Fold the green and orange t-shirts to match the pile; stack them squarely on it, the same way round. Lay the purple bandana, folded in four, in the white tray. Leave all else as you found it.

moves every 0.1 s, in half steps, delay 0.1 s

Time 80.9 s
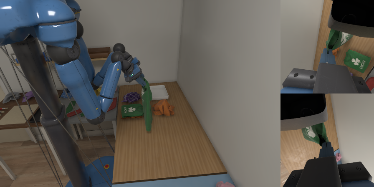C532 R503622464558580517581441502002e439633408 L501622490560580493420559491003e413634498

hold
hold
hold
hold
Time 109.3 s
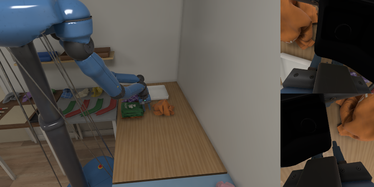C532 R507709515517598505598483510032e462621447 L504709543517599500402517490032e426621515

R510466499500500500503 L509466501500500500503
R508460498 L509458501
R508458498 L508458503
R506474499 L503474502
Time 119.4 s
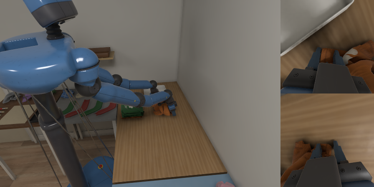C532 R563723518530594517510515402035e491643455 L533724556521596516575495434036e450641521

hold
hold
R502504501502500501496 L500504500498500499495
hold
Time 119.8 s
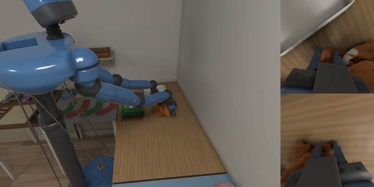C532 R563724518530594517510515402031e491643455 L533724556521597516575494435031e450641521

R502504501500500500500
hold
hold
R502504501500500500497 L500504500500500500497
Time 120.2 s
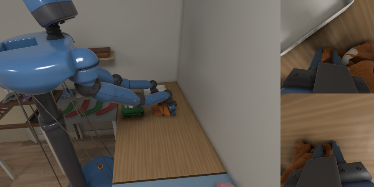C532 R563724518529594517510515402031e492643456 L533724556521596515575494435031e450642521

hold
hold
R502504501502500501495 L500504500500500500496
hold
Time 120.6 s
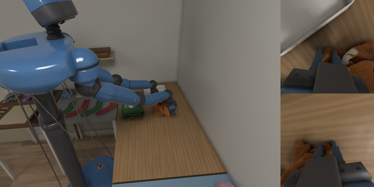C532 R563724518529594517509515402023e492642456 L533724556522596515575494435025e449642521

hold
R500504500501500498497 L500504500500500500496
hold
hold
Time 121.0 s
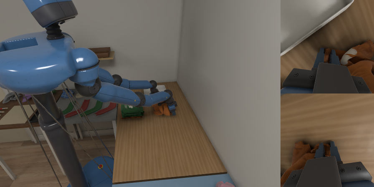C532 R563724518529594517509515402020e491643455 L533724556522596515575493435021e449642521

hold
R500504500500500500496 L499504502501500503496
hold
hold
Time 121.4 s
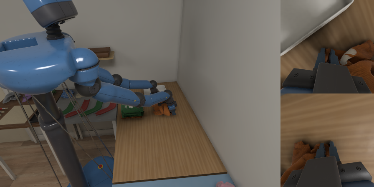C532 R563724518530594517509515402017e491643455 L533724556521597515575494435017e450641521

hold
R502504501499500502497 L499506502500500500497
hold
R501504503
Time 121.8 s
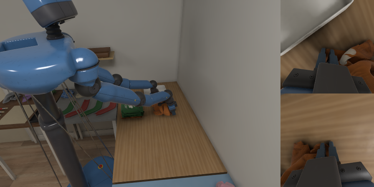C532 R563724518529594517509514401014e492641456 L533724556521596515575494435014e450641521

R499504502503500499493 L497506501500500500493
R499504502503500499493 L497506501500500500493
R500504500500500500495
hold
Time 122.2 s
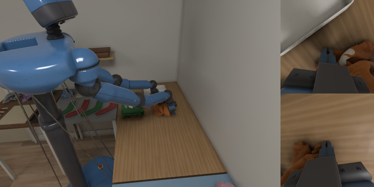C532 R563724518529594518509516402004e491643455 L533724556522596515575493435005e449642521

hold
hold
hold
R501504498
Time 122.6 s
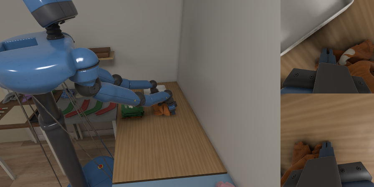C532 R563724518529594518509516402002e492642456 L533724556522596515575493435005e449642521

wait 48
R501502498 L497504501
R501494498e500492500 L497496501e500492500
R501482498e502478501 L497484501e503476499
R500468500e502464501 L500468500e503464499
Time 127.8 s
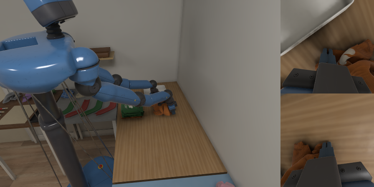C532 R563722518529594517509515402002e492640456 L533723556521597515575494435005e449640521

R500456500e500462500 L500456500502500501495e500462500
R498446499e496468495 L498448499e495468497
R498448499e496468495 L498450499e494468498
R500456500e498462499 L500458500e497464501
